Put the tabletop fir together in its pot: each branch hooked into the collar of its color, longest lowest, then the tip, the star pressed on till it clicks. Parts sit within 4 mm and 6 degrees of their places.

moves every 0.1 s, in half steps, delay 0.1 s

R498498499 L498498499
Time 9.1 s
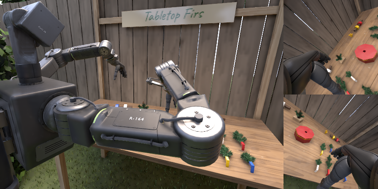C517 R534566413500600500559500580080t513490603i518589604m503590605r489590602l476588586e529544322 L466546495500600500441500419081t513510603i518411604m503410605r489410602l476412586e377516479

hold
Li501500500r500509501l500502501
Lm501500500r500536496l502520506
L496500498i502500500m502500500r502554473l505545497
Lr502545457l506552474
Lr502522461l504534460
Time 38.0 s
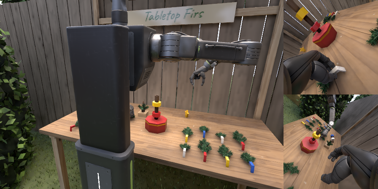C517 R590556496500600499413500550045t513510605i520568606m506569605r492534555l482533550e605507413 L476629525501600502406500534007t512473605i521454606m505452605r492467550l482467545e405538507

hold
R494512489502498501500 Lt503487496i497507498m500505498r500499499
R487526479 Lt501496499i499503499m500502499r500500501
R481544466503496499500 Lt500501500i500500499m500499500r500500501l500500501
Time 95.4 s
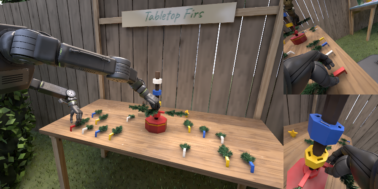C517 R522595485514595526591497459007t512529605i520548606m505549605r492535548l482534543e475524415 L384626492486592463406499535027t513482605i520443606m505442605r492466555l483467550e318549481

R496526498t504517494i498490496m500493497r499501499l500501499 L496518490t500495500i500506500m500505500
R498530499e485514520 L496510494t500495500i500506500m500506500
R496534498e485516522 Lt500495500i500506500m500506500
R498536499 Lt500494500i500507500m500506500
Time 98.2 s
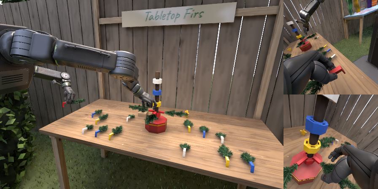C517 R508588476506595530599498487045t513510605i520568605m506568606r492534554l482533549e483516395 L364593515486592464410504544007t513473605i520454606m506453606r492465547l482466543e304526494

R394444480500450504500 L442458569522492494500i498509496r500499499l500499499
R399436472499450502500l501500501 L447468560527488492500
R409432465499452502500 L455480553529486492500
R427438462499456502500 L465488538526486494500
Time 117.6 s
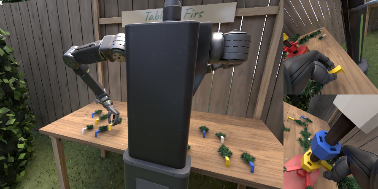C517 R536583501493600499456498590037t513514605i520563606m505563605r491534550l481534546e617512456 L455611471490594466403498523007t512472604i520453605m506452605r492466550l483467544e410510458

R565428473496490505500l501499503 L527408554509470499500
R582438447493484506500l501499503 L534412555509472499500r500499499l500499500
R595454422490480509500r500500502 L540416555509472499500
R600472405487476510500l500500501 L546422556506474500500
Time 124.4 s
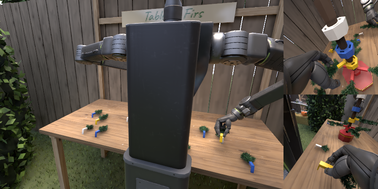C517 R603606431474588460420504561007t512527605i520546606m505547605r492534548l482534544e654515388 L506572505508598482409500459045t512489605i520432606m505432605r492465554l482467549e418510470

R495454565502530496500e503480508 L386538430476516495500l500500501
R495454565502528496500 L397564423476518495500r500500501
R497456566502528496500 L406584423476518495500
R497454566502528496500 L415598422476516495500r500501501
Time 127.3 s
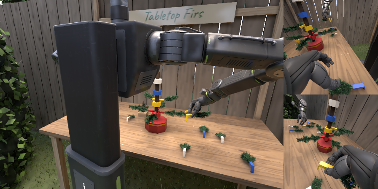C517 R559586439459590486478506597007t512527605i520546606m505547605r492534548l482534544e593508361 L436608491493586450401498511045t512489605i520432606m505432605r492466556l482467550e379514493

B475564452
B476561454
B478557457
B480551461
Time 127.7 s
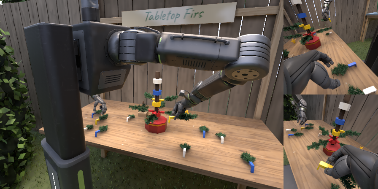C517 R537586434458590491492506599007t512527605i520546606m505547605r492534548l482534544e560508351 L423609503487586451403499524045t512489605i520432606m505432605r492466556l482467550e366514512

B482545466
B485538471
B488531477
B491522483
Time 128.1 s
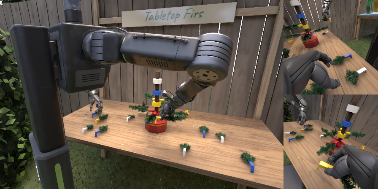C517 R523586432457590495501506600007t512527605i520546606m505547605r492534548l482534544e538508348 L415609511482586452406499533045t512489605i520432606m505432605r492466556l482467550e359514525

B494513490
hold
hold
hold
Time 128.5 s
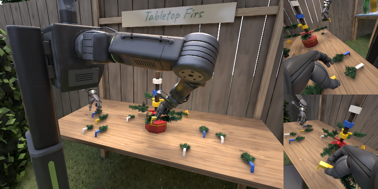C517 R520586432457590496502506600007t512527605i520546606m505547605r492534548l482534544e534508347 L413609512481586453406498534045t512489605i520432606m505432605r492466556l482467550e358514528

hold
hold
R500494511501508498500 L501506507
R506490522499518497500 L508512516
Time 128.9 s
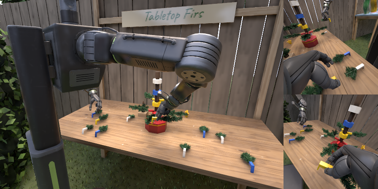C517 R520586432457590496503506600007t512527605i520546606m505547605r492534548l482534544e534508347 L414609512481586453406498534045t512489605i520432606m505432605r492466556l482467550e358514528

R513484536498532495500 L515520526
R519480549499540493500 L521524534
R520474556499546493500e511492522 L522528541
R519472560501548492500 L522530541
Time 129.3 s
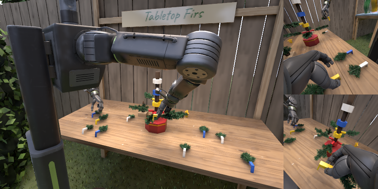C517 R523584439460592502522507597007t512527605i520546606m505547605r492534548l482534544e536506350 L416612517481586453406498534045t512489605i520432606m505432605r492466556l482467550e362518529

R520472562501550492500 L520526536
R521472565501552492500 L516522528
R523472566501552492500 L510514519
R523472566499552491500
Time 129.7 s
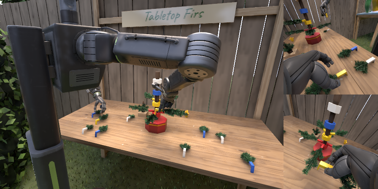C517 R527579451466593512549506587007t512527605i520546606m505547605r492534548l482534544e537507355 L419616523481586453406498534045t512489605i520432606m505432605r492466556l482467550e367522530

R523472566499552491500
R522472567499554491500
R522474567501554492500e517516574
R522474567501552492500
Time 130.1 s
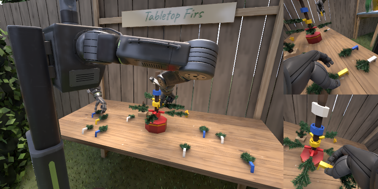C517 R531575461474595520572505570007t512527605i520546606m505547605r492534548l482534544e540510363 L419617523481586453406498534045t512489605i520432606m505432605r492466556l482467550e367522531

R522476567499552491500
R520478567499550491500
R512488565499544491500
R505500562500536494500e503510594
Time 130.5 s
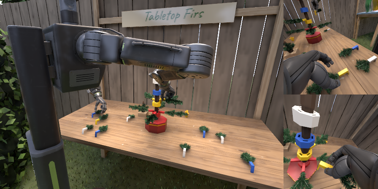C517 R534573471483595524586502552007t512527605i520546606m505547605r492534548l482534544e542512377 L419617523481586453406498534045t512489605i520432606m505432605r492466556l482467550e367522531

R497512555500524496500e499506586
R491520544500514496500
R491516527
R493510512
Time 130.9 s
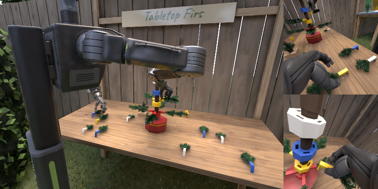C517 R534575479488596526591500542007t512527605i520546606m505547605r492534548l482534544e542514388 L419617523481586453406498534045t512489605i520432606m505432605r492466556l482467550e367522531

hold
hold
Rt502516495i498490496m500492496r500501499l500501499
L501498498
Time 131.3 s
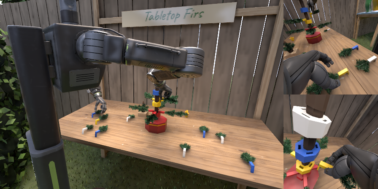C517 R533576480488596526591500542007t512527605i520546606m505547605r492535548l482534543e542514389 L419617523481586453406498534045t512489605i520432606m505432605r492466556l482467550e367522531

hold
hold
L502498496
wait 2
L501498498
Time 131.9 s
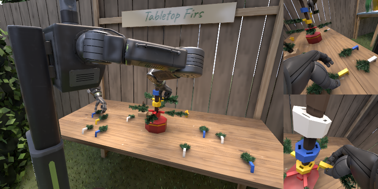C517 R533576480488596526591500542007t512527605i520545606m505547605r492535547l482535543e542514389 L420616523481586453406498534045t512489605i520432606m505432605r492466556l482467550e367522531

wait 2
R494498508502506501500 L501512487t500495500i499506500m500505500
R490498520502512501500 L502526479
R483500530503516499500 L501542470t500495500m500505500
R483500532503518499500 L500548468t500495500i500506500m500505500
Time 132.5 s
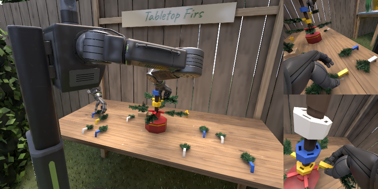C517 R532576482489596527593500538007t512527605i520545606m505547605r492535547l482535543e541515392 L420620521481586453406498534036t513485605i520438606m505436605r492466556l482467550e368524530

R486504524 L498548467t500496500i500506500m500505500
R491508511 L497542471t500495500i500506500m500505500
R497516503 L495536476t500495500i500507500m500505500
R499520497 L493528480t500495500i500507500m500505500
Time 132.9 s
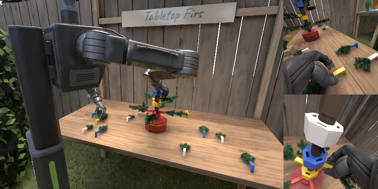C517 R531577485491595528595499532007t512527605i520545606m505547605r492535547l482535543e540517397 L420627517481586453406499534024t513480605i520445606m505442605r492466556l482467550e370529529

R499528497 L497518486t500495500i500507500m500505500
R499532497 Lt500495500i500507500m500505500
R499536497 Lt500494500i500507500m500505500
R499536497e495516507 Lt500494500i500507500m500505500
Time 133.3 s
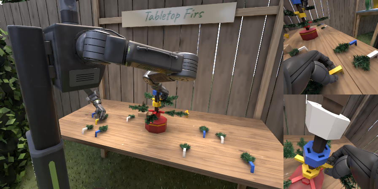C517 R531581486491595528595499533007t512527605i520545606m505547605r492535547l482535543e539520397 L419629515481586453406499534013t513475605i520452606m505448605r492466556l482467550e370531529

R500528496e496510505 Lt500499500i500502499m500506500
Li500502498m500506499
Lm500506500
Rt504517495r500501500 Lt500493498i499506498m500501499
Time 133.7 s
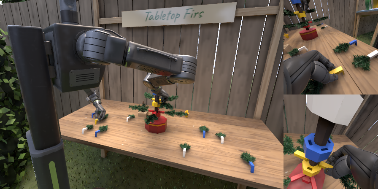C517 R531585485491595529595499533007t512527605i520545606m505547605r492535547l482535543e539521397 L419629515481586453406498534010t513476606i520454606m506453606r492466556l482467550e371531529

Lt501486496i498509498m500502498r500500499
Lt501481494i497511497m499505496r500500497l501500498
Rt502513497i498493498m500494497 Lt501480494i497512496m499507497
Rt501504499i499498499m500498499 L498494499t502481494m499508496
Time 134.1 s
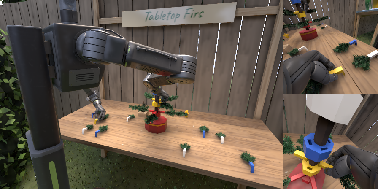C517 R531585485491595529595499533007t512526605i520545606m505547605r492536547l482535543e539521397 L419629515481586453406498534007t512474605i520455606m505453605r492466553l482467548e371531529

R500502500502500501500t500499500i500501500m500501500 L500486500r500500498l500500498
Rt500499500i500501500 L503470499r500500498
R499502497500500500500t500498500i500502500m500502500 L508452497500498500500
Rt500498500i500503500m500503500 L521440496503492499500t504480493r500500498l500499498
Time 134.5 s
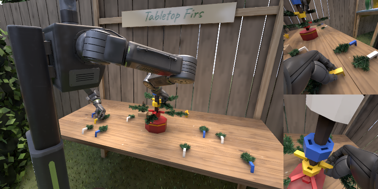C517 R531585486491595529595499533010t512524605i520547606m505548605r492536547l482535543e539521397 L419627515481586453406498534007t511475605i521457606m505453605r492466551l482467546e369528529

R500496496t501495499i500507499m500506500r500499501l500500501 L534434497503484499500
R501484492t501491499i500514499m500511500r500500503 L549434496504478500500
R506470485t501487499i500516499m500515500r500499504l500498504 L556438495504474502500t505480493r500499498l500499498e489462506
R514446471t500489500i500515500m500514500l500499503 L562440495504472502500
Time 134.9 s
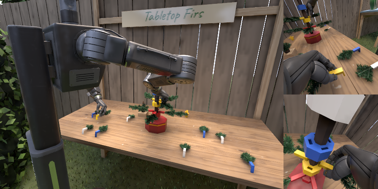C517 R531584485491595529595499533026t512518604i520556605m505557605r492536549l481535544e539520396 L425617515485587453404498527007t511475605i521457606m505453605r492466550l482466545e366522530

R522426457500496500500t500494500r500498505l501499505 L564440496504470500500
R535414436501488503500e519440417 L564440496506470500500
R547412418501482503500r500499504l501499503 L562440495506470500500t505480494r500499499
R556422400502474505500l500500501 L563438493506470500500
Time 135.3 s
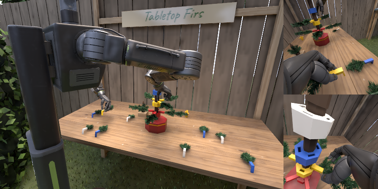C517 R534574479490595529593499535045t512510604i520568605m505568605r492534554l482533549e542513385 L435608515491588454401496511007t512475605i521457606m505454605r492466548l482465543e364517531

R561436387504468506500l500500501 L565438494504470500500
R561464378504464506500t500501500 L565438494504470500500
R559492373504460506500 L564440496504470500500
R549526375504458506500 L564440496506468500500
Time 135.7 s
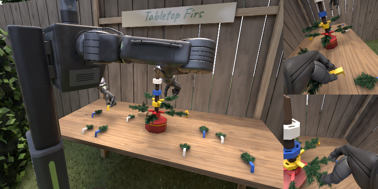C517 R544565461483595527586501550045t513510604i520568605m505568605r492534555l482533550e540507361 L445599515498590456400495495007t512475605i521457606m505454605r492465548l482465543e365514532

R538556381504458506500 L564440496506468500500
R522584394504460506500 L564438496506468500500
R509604409504462506500e476508453 L564438496504470500500
R494618424504464506500 L564438498504470500500
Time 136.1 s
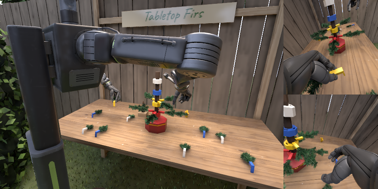C517 R549574444473593524573503569045t513511604i520568605m505568605r492534555l482533550e533507346 L455590514504591459402495479007t512475605i521457606m505454605r492465548l482465543e367512533

R483628437504466506500 L562442497504470500500
R473632446502468505500 L555448499504474500500
R466630456503470503500 L542458498504478500500t506480493i496511495r500499499
R469614466502476501500 L527472498e520494508
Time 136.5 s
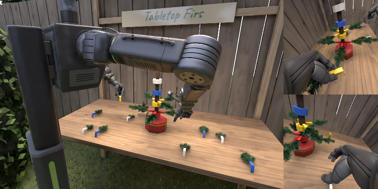C517 R546594434465592520558505581045t513511604i520568605m505568605r492534555l482533550e534511347 L465582514509592462407495465007t512475605i521457606m505454605r492465547l482465543e371512534

R471592475502480501500 L513484499503492499500e508494506
R481560484 L504492500
hold
hold
